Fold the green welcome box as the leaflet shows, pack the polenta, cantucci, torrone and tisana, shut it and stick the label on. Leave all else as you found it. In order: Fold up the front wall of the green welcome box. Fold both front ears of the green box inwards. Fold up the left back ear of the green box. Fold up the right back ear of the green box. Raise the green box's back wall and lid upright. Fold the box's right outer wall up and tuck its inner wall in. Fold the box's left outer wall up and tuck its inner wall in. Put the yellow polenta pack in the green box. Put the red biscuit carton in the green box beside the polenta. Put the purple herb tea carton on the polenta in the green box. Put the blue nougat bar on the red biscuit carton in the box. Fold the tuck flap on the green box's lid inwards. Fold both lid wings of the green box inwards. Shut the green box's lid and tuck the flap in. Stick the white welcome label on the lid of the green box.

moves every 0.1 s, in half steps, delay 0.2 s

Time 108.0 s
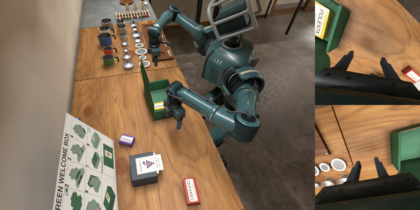C547 R490695527500600500524500403040e520644595 L514698405500600500556500417079e571642356

L521516395499452498500
L521516395497452499500
L521516394498452501500
L521516394500452500500
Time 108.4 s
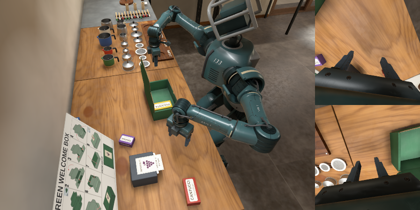C547 R490695527500600500524500403040e520644595 L518701382500600501581500441079e587649351

L521516395500452500500
L521516395497454499500
L521514395497454499500
L520514401498456501500
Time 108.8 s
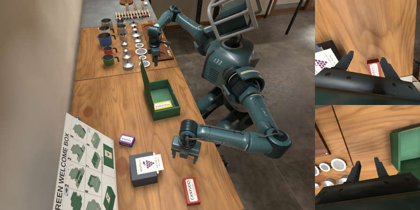C547 R490695527500600500524500403040e520644595 L524705359500600501597500474079e598656350

L517512413500460500500
L511508441500472500500
L504504473
hold
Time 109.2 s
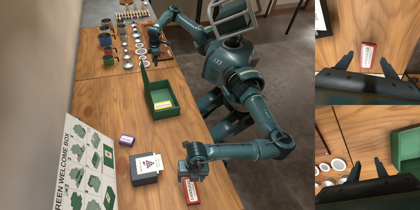C547 R490695527500600500524500403040e520644595 L528708337500600501600499507079e602658350

hold
hold
hold
L500526500
